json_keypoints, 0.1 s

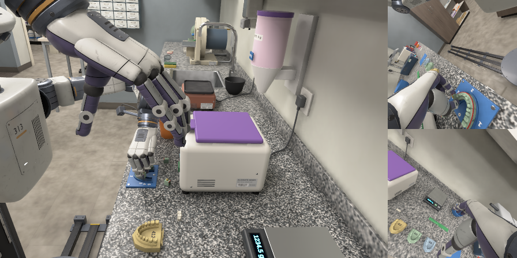R 474 -364 375, 0 0 -100, 100 0 0, 96, tips 15 -12 123, 21 106 124, 4 106 125, -13 107 122, -28 104 102. L 435 -5 36, 16 -6 -99, 34 94 -1, 5, tips 15 -33 124, 16 -59 125, 6 -45 63, -10 -43 56, -22 -42 51. Camera 527 -660 529, 7 89 -46, 100 -6 5
{"right": {"points": [473.9, -363.5, 494.9, 415.9, -363.6, 374.9, 531.9, -363.5, 374.8], "thumb": [15.0, -12.0, 123.1], "index": [21.1, 105.6, 124.2], "middle": [3.9, 106.3, 125.3], "ring": [-12.5, 106.7, 121.6], "little": [-28.1, 104.4, 102.2]}, "left": {"points": [416.0, 2.9, 154.6, 439.3, 6.9, 36.3, 431.0, -16.4, 36.4], "thumb": [15.2, -32.6, 124.0], "index": [15.6, -59.5, 125.3], "middle": [6.3, -45.3, 63.1], "ring": [-9.8, -42.7, 55.8], "little": [-21.9, -42.0, 50.8]}}

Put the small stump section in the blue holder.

{"right": {"points": [474.0, -363.6, 494.7, 415.9, -363.6, 374.7, 531.9, -363.5, 374.7]}, "left": {"points": [414.7, 4.0, 151.9, 437.3, 5.5, 33.7, 430.4, -13.2, 33.8], "thumb": [16.7, -44.3, 120.4], "index": [17.3, -48.4, 121.7], "middle": [6.3, -45.3, 63.0], "ring": [-9.9, -42.8, 55.6], "little": [-21.4, -41.3, 50.9]}}
